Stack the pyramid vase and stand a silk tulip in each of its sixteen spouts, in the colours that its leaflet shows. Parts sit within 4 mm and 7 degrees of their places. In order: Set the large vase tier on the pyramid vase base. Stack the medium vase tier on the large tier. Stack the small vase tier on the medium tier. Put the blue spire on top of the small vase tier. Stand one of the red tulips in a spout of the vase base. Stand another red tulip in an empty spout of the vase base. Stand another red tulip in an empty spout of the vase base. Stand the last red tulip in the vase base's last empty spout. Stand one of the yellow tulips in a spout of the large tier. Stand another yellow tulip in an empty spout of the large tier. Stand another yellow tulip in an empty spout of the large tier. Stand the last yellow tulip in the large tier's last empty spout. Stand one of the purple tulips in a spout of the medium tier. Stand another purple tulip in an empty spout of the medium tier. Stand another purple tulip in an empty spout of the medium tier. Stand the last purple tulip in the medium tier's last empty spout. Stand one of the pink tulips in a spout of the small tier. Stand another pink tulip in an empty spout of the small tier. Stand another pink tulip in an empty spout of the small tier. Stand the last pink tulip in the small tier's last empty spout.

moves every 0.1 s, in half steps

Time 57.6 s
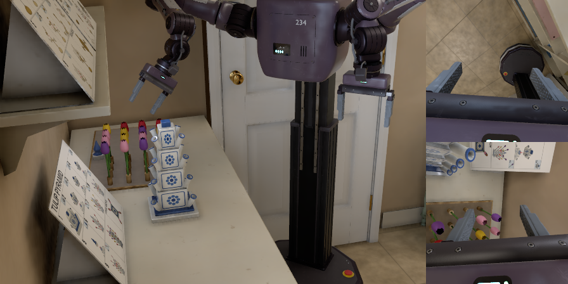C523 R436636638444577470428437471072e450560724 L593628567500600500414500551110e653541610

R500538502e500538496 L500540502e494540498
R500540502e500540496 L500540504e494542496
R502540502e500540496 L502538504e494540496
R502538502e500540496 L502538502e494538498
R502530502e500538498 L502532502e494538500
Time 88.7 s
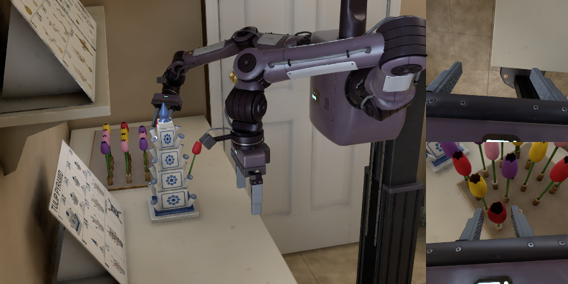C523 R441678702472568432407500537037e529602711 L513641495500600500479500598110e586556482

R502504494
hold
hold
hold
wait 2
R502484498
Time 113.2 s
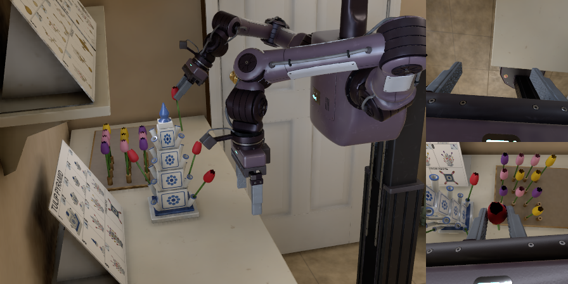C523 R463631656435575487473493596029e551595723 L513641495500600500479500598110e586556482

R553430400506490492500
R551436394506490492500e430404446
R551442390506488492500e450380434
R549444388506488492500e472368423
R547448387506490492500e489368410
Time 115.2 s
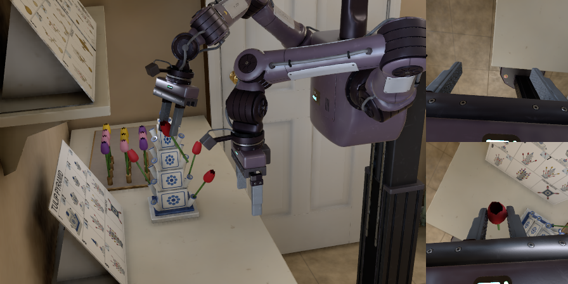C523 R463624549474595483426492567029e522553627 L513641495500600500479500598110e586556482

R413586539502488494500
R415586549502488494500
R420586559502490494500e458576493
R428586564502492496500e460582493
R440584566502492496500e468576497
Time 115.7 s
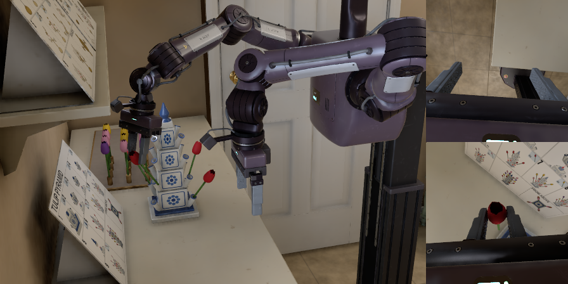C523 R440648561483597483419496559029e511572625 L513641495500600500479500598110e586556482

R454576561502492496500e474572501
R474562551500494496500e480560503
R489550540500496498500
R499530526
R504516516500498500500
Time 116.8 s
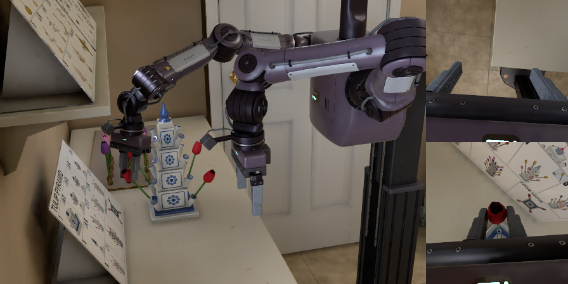C523 R433665573487598483416498554029e506583629 L513641495500600500479500598110e586556482

R512508514
R515516518498500502500
R515526520
R515528520
R515528518
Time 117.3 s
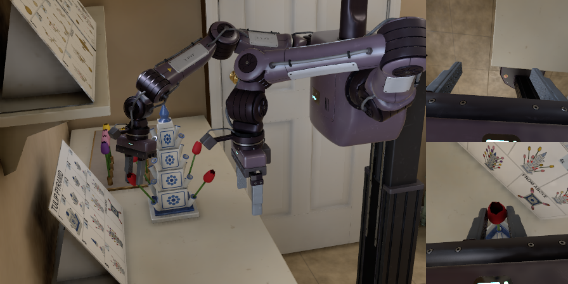C523 R436670577486597482416498554029e504583637 L513641495500600500479500598110e586556482

R513528518
R513526518
R510520514
R506512510
R504504506
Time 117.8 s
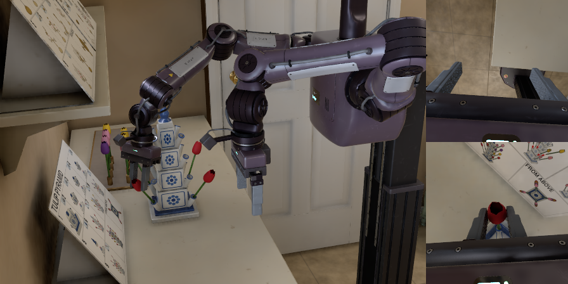C523 R438676580486597482416498554029e502585642 L513641495500600500479500598110e586556482

hold
hold
hold
R502498504500500500500
hold
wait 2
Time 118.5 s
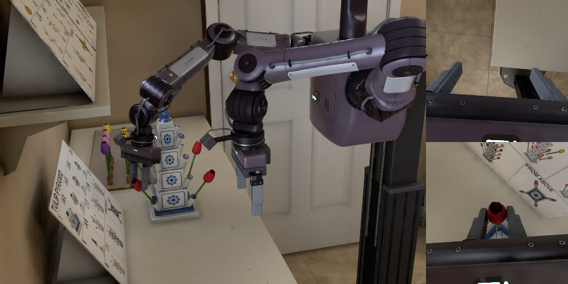C523 R438676580486597481416498554029e502585642 L513641495500600500479500598110e586556482

R502500502500500500518
hold
hold
R504498504
hold
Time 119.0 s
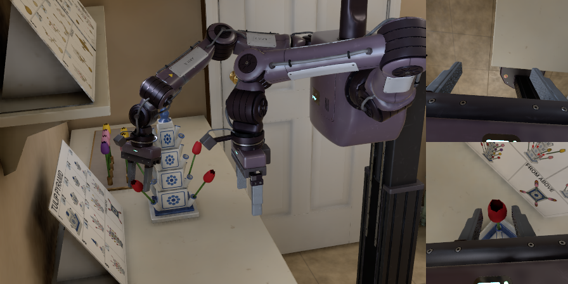C523 R438677580486597482416498554047e502585642 L513641495500600500479500598110e586556482

hold
R504494504
R506484508
R508464512
R511438518
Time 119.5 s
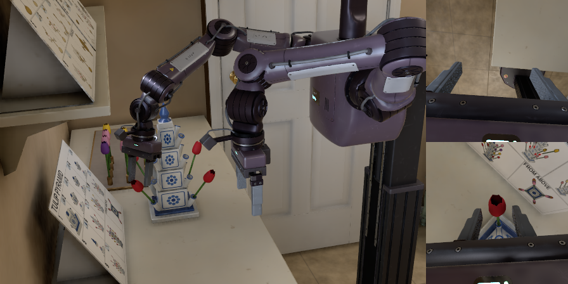C523 R439671581486597482416498554047e503582644 L513641495500600500479500598110e586556482

R509420522500502500500
R497416528500504500500
R481422535498516500500
R469434545494540498500
R464446553490560496500
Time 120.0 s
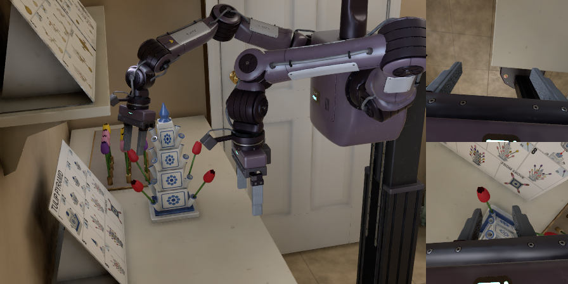C523 R434650590482597482429500571047e505572650 L513641495500600500479500598110e586556482

R464460559488568496500
R468470561486570496500
R476480561484570496500
R480488563484570496500
R484494563484570496500
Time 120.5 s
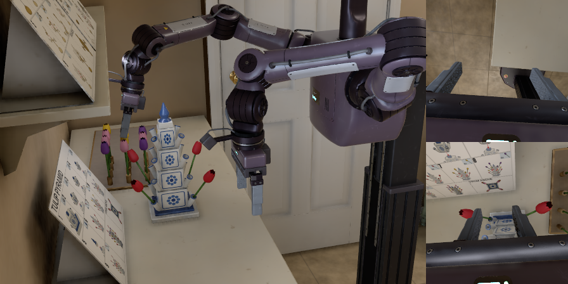C523 R426644607474595483490515598047e505574661 L513641495500600500479500598110e586556482

R486498562482570497500
R490502564482570495500
R492504564480570495500
R496506564478568497500e507516546
R498508564478568497500e509516544
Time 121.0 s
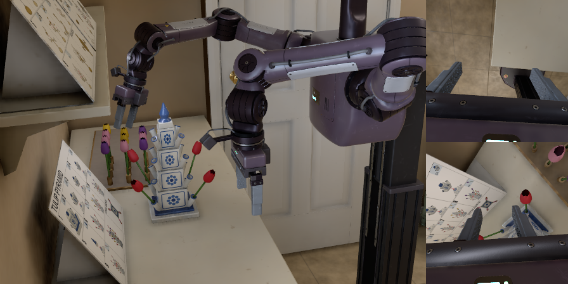C523 R423645624467593485553532579047e507578675 L513641495500600500479500598110e586556482

R500510564478568495500e509520540
R500514564476568495500
R500516566476568495500
R502516566476568495500
R504516566476568495500
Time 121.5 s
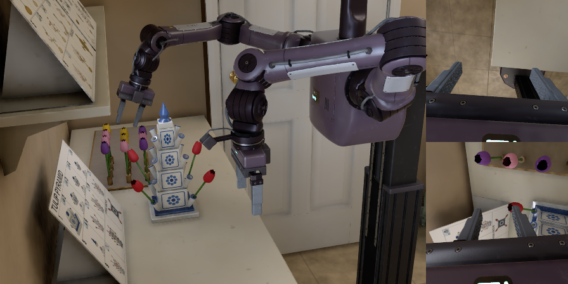C523 R422650642462592487589540521047e512585689 L513641495500600500479500598110e586556482

R504518566474568497500
R504520564474568497500
R504520564474566495500
R502520564472566495500e517518525
R502522564472566495500e515514522
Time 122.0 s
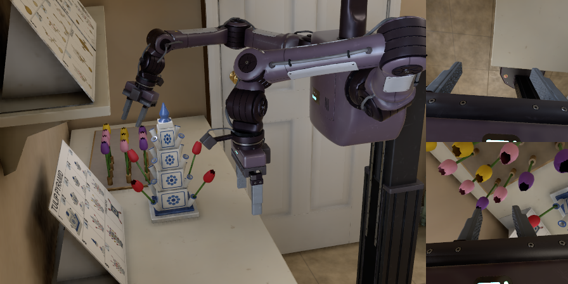C523 R422656660458590489582532453047e518591699 L513641495500600500479500598110e586556482

R500522562472566497500
R498522564472568497500
R496522562472566495500
R492522560474564495500
R490522556474560497500
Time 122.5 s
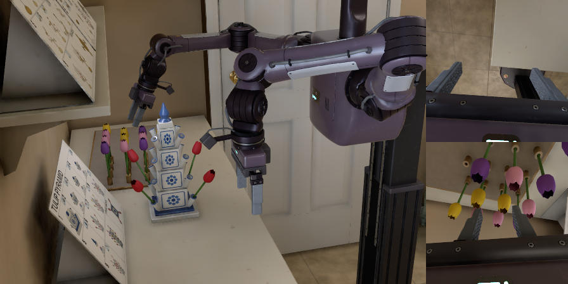C523 R420662677457590493537510408047e521596704 L513641495500600500479500598110e586556482

R487520548478552497500
R485518540486536496500
R485514528494518498500
R490508514498506498500
R496502504
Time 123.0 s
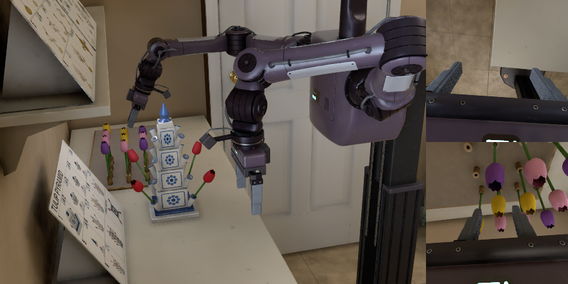C523 R416667686458590494514500401047e519599702 L513641495500600500479500598110e586556482

R500498502
hold
hold
hold
R498502494
R494508490500500502500
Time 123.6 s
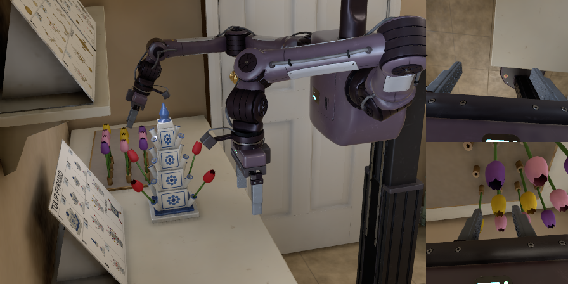C523 R415667685457590494514500401047e519599701 L513641495500600500479500598110e586556482

R490520492
R486532496
R482542495
R480542495500500502479
R488530496
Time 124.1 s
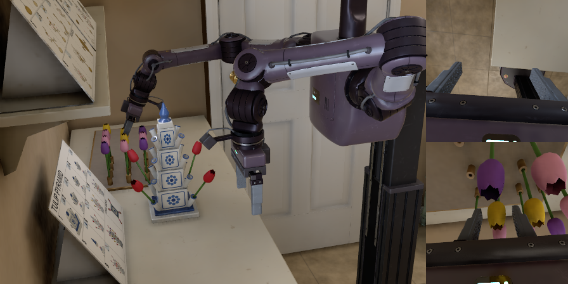C523 R410678684457590494514500401047e514603696 L513641495500600500479500598110e586556482

R496516498500500500500
R500504500
hold
hold
hold
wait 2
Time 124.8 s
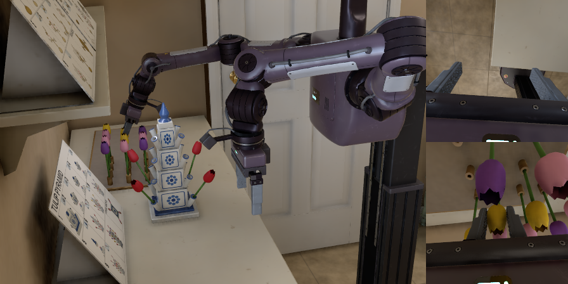C523 R409679684457590494514500401029e513604694 L513641495500600500479500598110e586556482

R504484500
R504464500e494478496
R504434498
R504406498
R504386498496500502500
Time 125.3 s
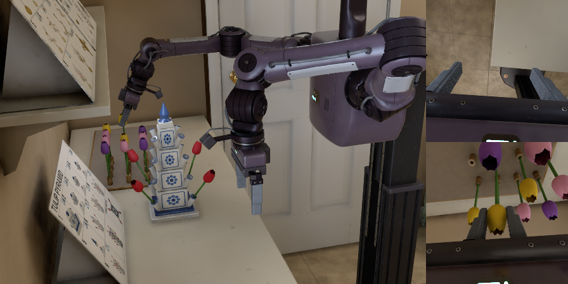C523 R409662684456590493514500401029e514598695 L513641495500600500479500598110e586556482

R506380496492496504500
R514388496500472506500
R522402497512448506500
R528422497520436503500
R532438493522432505500e500460490
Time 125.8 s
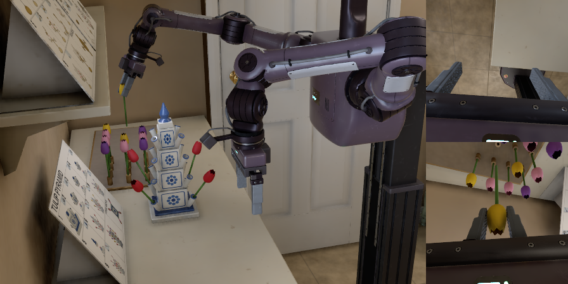C523 R414636683457589483552508415029e516586696 L513641495500600500479500598110e586556482

R536448491522430505500e510456496
R542456491522430505500e516448498
R546462489522430507500e518454501
R550468488520432507500e516470504
R552476486520432507500e516474506
